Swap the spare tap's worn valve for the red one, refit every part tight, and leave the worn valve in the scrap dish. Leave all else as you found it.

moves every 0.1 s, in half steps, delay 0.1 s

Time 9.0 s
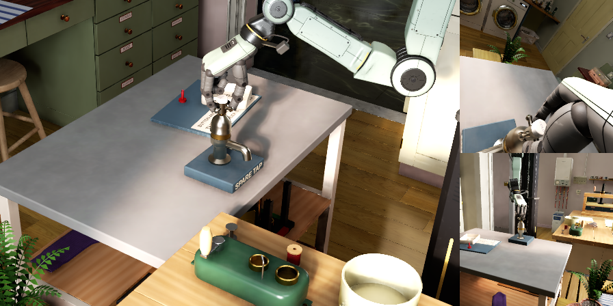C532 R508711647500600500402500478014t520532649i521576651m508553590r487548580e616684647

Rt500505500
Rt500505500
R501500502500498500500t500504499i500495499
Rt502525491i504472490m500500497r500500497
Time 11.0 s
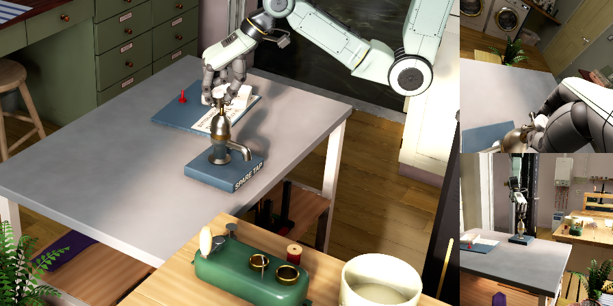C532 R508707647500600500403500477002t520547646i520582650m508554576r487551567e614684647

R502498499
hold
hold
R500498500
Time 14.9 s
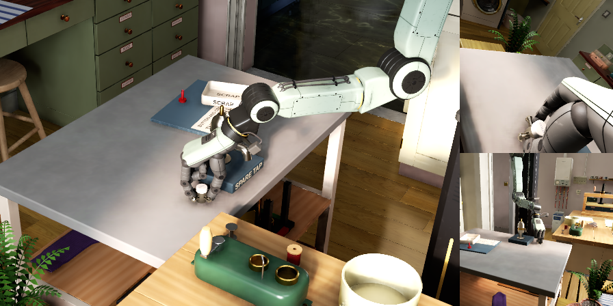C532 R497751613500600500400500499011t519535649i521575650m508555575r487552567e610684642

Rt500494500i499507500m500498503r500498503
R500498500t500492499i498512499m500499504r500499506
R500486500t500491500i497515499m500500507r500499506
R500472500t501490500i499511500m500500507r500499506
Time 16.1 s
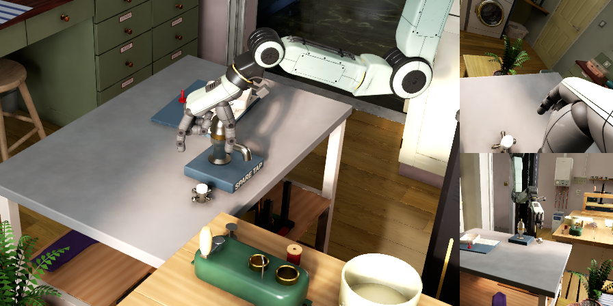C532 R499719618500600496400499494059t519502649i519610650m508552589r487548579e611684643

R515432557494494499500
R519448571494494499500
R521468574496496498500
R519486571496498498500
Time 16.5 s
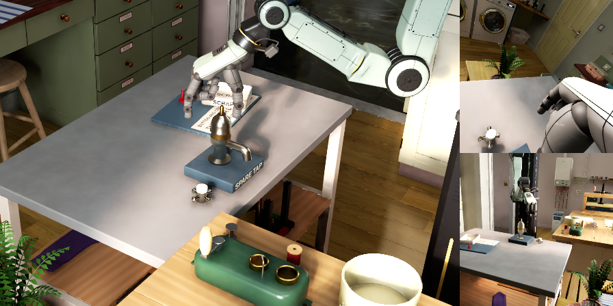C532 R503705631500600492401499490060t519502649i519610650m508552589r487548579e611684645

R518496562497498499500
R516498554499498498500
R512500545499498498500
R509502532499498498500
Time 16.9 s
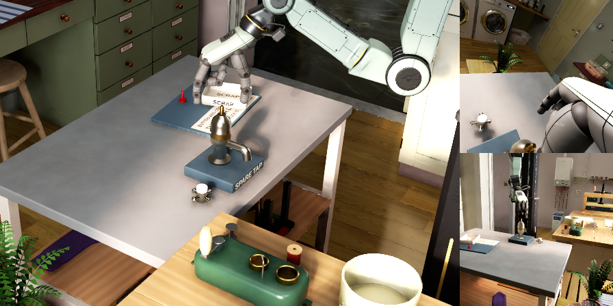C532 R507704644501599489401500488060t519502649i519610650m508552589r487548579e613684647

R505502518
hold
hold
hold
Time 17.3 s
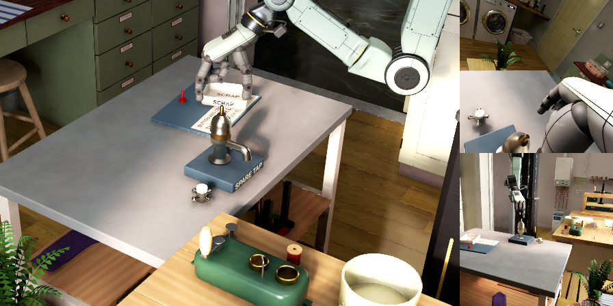C532 R508704647502599489401500488060t519502649i519610650m508552589r487548579e613684647

hold
hold
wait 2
R500518500t500503500i500497500
R501538502t500506500i500493500
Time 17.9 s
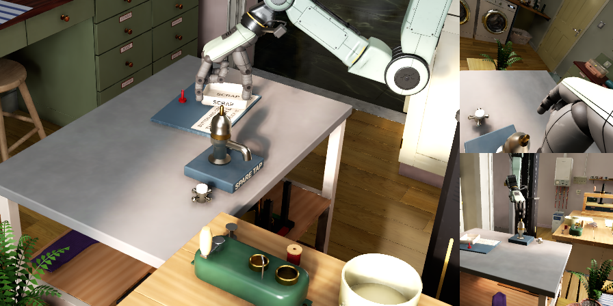C532 R508704647502599489401500488060t519502649i519610650m508552589r487548579e613684647

R501550502t500509500i500491500
R500554500t500510500i500490500
R500550500t500510500i500490500
R502542499t500510500i500489500
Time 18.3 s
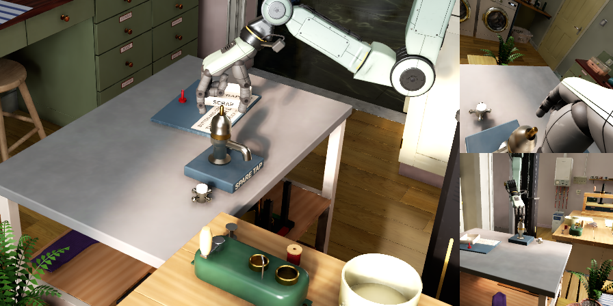C532 R508714647502599489401501487047t519511649i519600650m508552589r487548579e616684647

R500530500t500509500i500489500
R500522500t500509500i500495500
Rt500500499i500499500
Rt501500499i501496499m500500499
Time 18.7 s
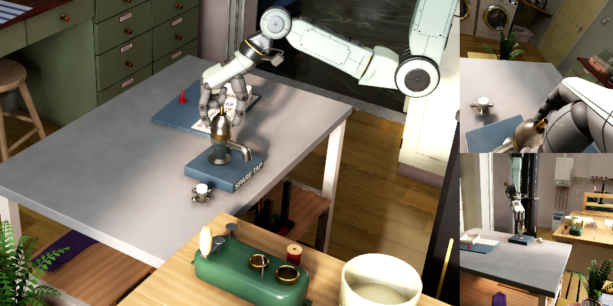C532 R508722647502599489401501487029t519522649i519589650m508552589r487548579e619685646

R500500500t501504499i502490498m500500496r500500497
Rt501509499i502487498r500500496
R500500500500498500500t500509499i501489498m500500496
Rt500511499i501487498m500500496r500500497
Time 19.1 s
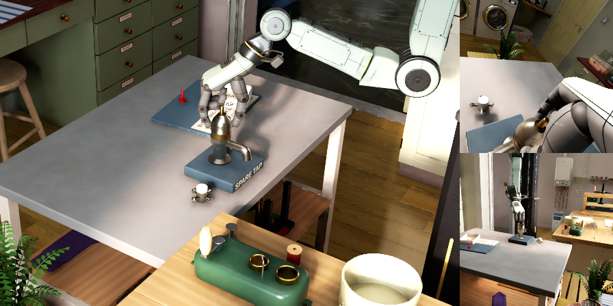C532 R508722647502599489401500488028t520523648i520587649m508552586r487549577e619685646

Rm500500496r500500497
R502500499500498500500m500500496r500500497
Rm500500496r500501497
R501498502m500500496r500501497
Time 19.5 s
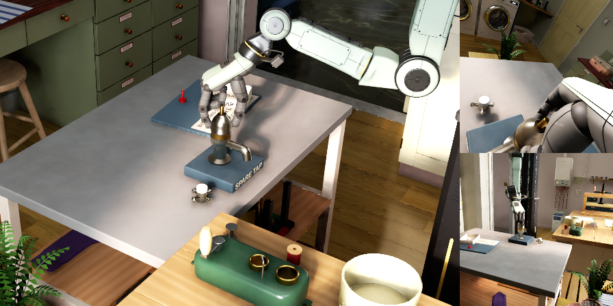C532 R508722647502599489401500486027t520523648i519587650m508553581r487549573e618685646

R501486502
R500470500m500501498r500501497
R502448499
R499430503
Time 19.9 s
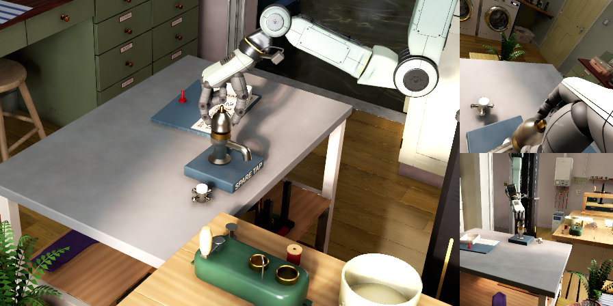C532 R508719647502599489401501486027t519524649i519587650m508553577r487550569e618684647

R494424516500498500500t501511498m500501499r500502499
R484426534500496500500
R469452560500496500500
R459484581499496498500
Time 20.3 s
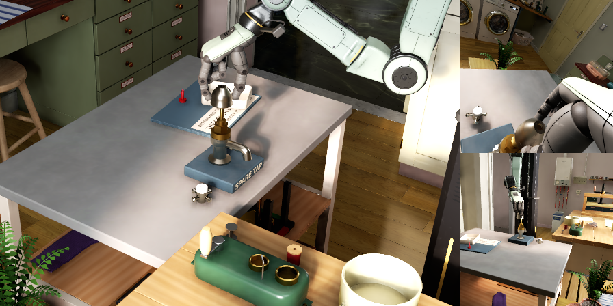C532 R506703651501599490401500485028t519523649i520586650m508554576r487552567e610684649

R458516586499496498500
R461542580500496500500
R472568561501496502500
R483586540501494502500
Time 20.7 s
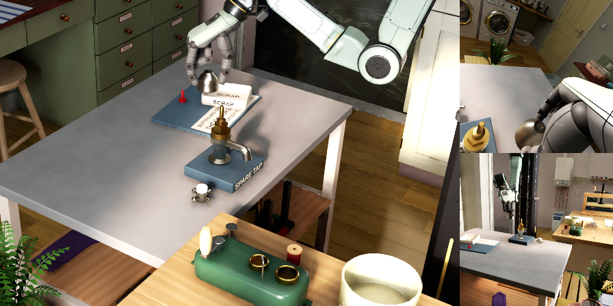C532 R498706669503599489402501481028t519523648i520586650m508554575r487552567e599681655

R489596524
R491598515501496502500
R493594512501496502500
R495586510501496502500
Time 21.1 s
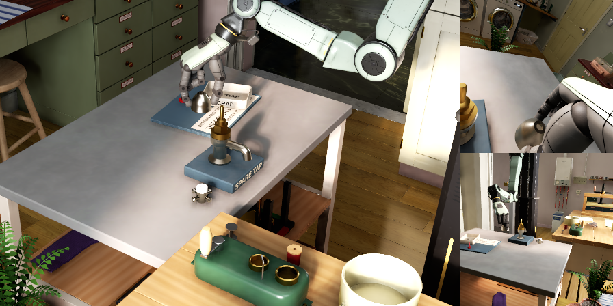C532 R495726675503599488403500477028t519523648i520586650m508554575r487552567e598681657

R498576508
R499564506503498501500
R499552503
R500542500501498502500
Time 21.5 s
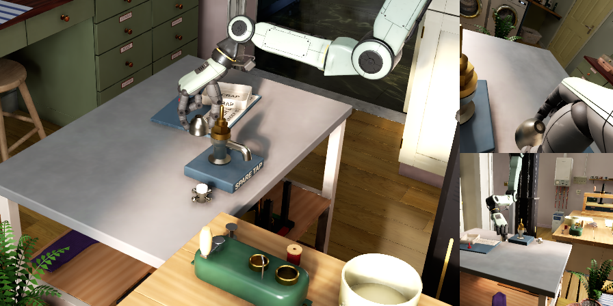C532 R493743678503599489403500475028t519523648i520586650m508554575r487552567e597680659

R500530500
R500518500
R500508500
hold
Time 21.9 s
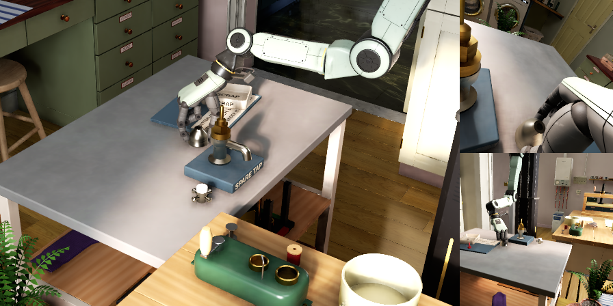C532 R493750678503599489404500474028t519523648i520586650m508554575r487552567e596680659

hold
Rt501509499i501491499
R500500500500502500500t500503500i500497500
Rt500499500i500501500
hold
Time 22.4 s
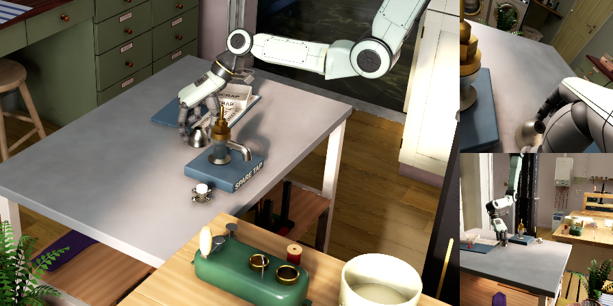C532 R493750678503599489403500474029t519522649i519586650m508554575r487552567e596680659

R502500499500502500500t500499500i500501500
R500498500
R500486500t500497500i500503500
R500470500t500493500i500507500m500499504r500498503
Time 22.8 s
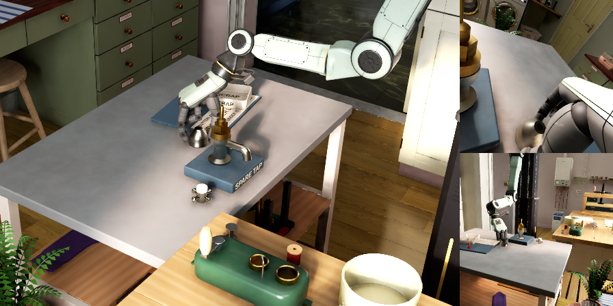C532 R493750678502599489403500476032t519521649i519588650m508554575r487552567e596680659

R502454499500504500500t500493500i500509500m500498508r500497507
R502442499500508500500t500496500m500498509r500497508
R502440496501518497500m500499508r500499507
R501444494501530497500m500500506r500499505
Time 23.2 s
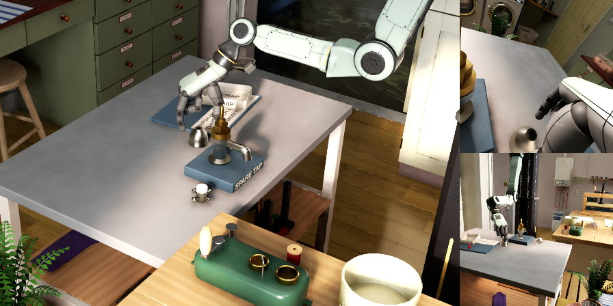C532 R494740678502599489402499479041t519514649i519597650m508552583r487549574e598681657

R503448493500536500500
R505448492500536500500r500500502
R505448490502534499500
R505448490502534499500m500500501
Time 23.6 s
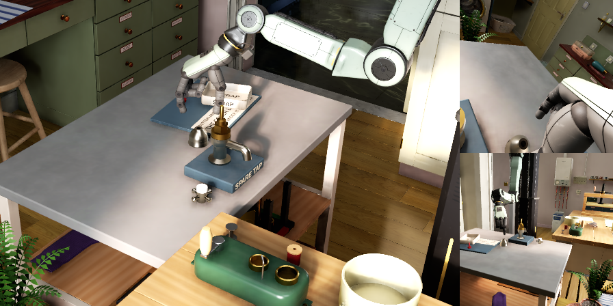C532 R494728676500599489400500504042t519514649i519598650m508552589r487548579e604683653

R507448488502534499500
R507450486502534499500
R507452481502534499500
R511456476501534497500
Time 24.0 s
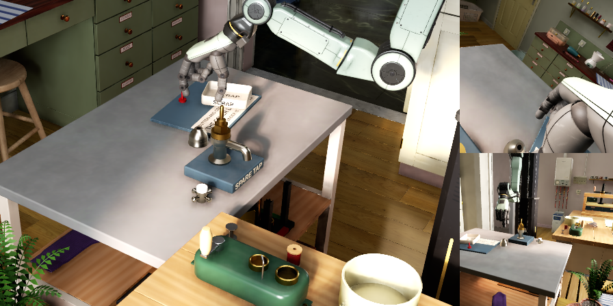C532 R496716674497600491405500531042t519514649i519598650m508552590r487549579e607683650

R516460469501536497500
R517466463502536499500
R521474458502534499500
R523482454501534497500
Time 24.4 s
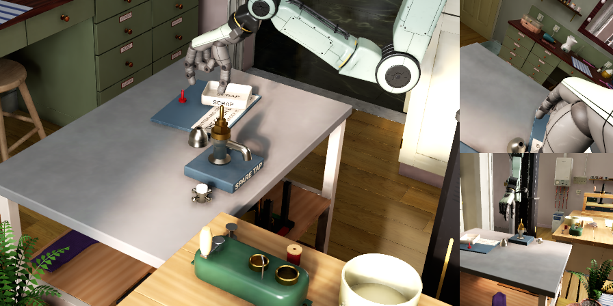C532 R499707667496600493417500556042t519514649i519598650m508552590r487549579e608683648

R523488454501534497500
R522494453502534499500
R524498452501534497500
R522500453501534497500
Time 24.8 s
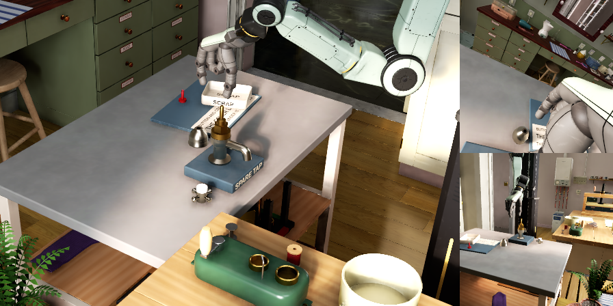C532 R504704657494600495435500576042t519514649i519598650m508552590r487549579e608684645

R518502458501530497500
R516502466501522497500
R509502480499512498500
R503500493499504498500
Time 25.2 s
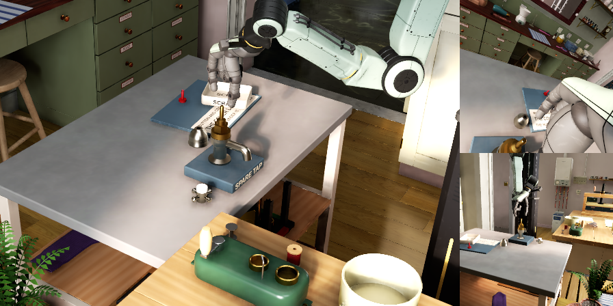C532 R508704648494600498454499589042t519514649i519598650m508552590r487549579e606683642

hold
hold
R500520500t500502500i500498500
R500540500500498500500t500506500i500495500
